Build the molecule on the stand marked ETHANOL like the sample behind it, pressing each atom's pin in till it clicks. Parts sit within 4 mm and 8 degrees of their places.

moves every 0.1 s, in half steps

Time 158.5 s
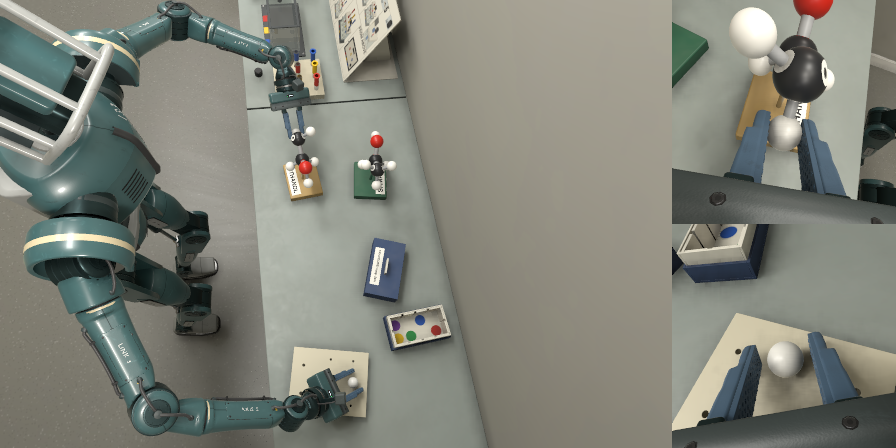C568 R533812266573559535543500410040e426745250 L490788430519564425403499475024e408744492

hold
hold
R500500500500502500484
hold
R500500500500500500500
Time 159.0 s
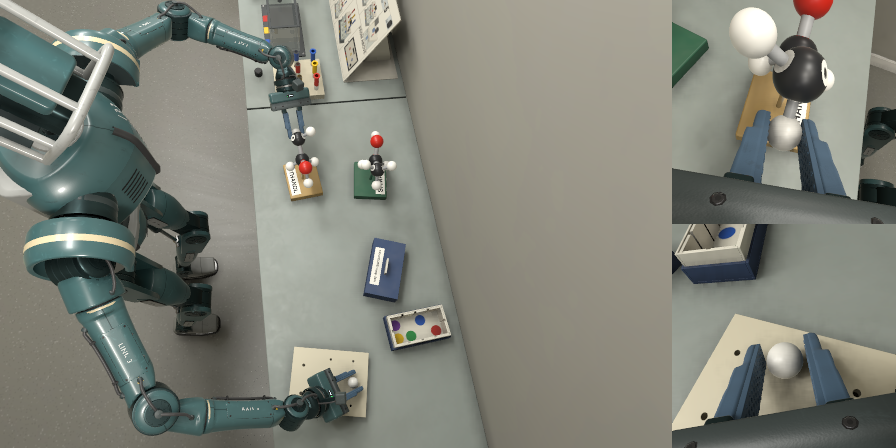C568 R533813266573559534542500409029e426745250 L490788430519564425403499475024e408744492

hold
R500498502
R500492502
R500478500
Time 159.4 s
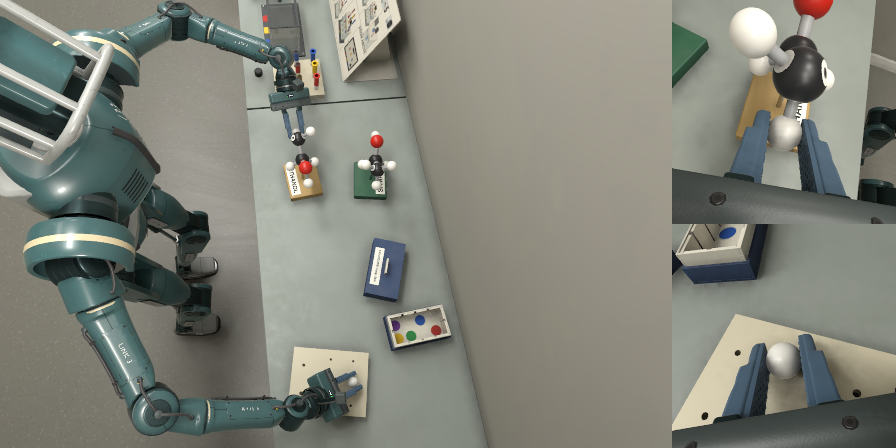C568 R533812266573559535543500410026e426745250 L490788430519564425403499475024e408744492

R500462500
R498446509500498498500
R493434528502494498500
R485430552503486495500
